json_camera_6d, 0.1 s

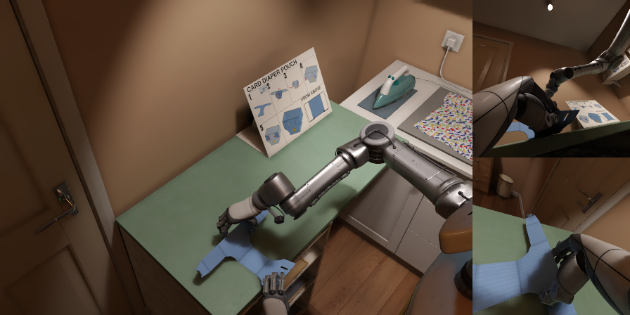R 7 246 1359, -5 69 72, -99 4 -11, 66, tips 12 10 134, 25 93 135, 6 92 135, -11 93 131. L 130 365 1265, 10 -53 84, 27 83 50, 0, tips 17 -43 134, 26 -56 136, 7 -56 135, -12 -55 131. Base. Camera 1190, 0 -71 -71
{"right": {"position": [0.007, 0.246, 1.359], "rotation": [0.102, 0.718, -0.688, -0.994, 0.040, -0.106], "gripper": 0.066, "thumb": [0.012, 0.010, 0.134], "index": [0.025, 0.093, 0.135], "middle": [0.006, 0.092, 0.135], "ring": [-0.011, 0.093, 0.131]}, "left": {"position": [0.130, 0.365, 1.265], "rotation": [0.959, -0.176, -0.221, 0.266, 0.827, 0.495], "gripper": 0.000, "thumb": [0.017, -0.043, 0.134], "index": [0.026, -0.056, 0.136], "middle": [0.007, -0.056, 0.135], "ring": [-0.012, -0.055, 0.131]}, "base": [0.000, 0.000, 0.000]}

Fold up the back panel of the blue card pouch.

{"right": {"position": [0.011, 0.239, 1.354], "rotation": [0.155, 0.747, -0.647, -0.987, 0.148, -0.065], "gripper": 0.071, "thumb": [0.011, 0.007, 0.134], "index": [0.025, 0.095, 0.135], "middle": [0.006, 0.095, 0.135], "ring": [-0.011, 0.096, 0.132]}, "left": {"position": [0.124, 0.353, 1.259], "rotation": [0.914, -0.289, -0.285, 0.384, 0.843, 0.378], "gripper": 0.000, "thumb": [0.012, -0.062, 0.126], "index": [0.022, -0.044, 0.131], "middle": [0.006, -0.053, 0.133], "ring": [-0.012, -0.051, 0.129]}, "base": [0.000, 0.000, 0.000]}
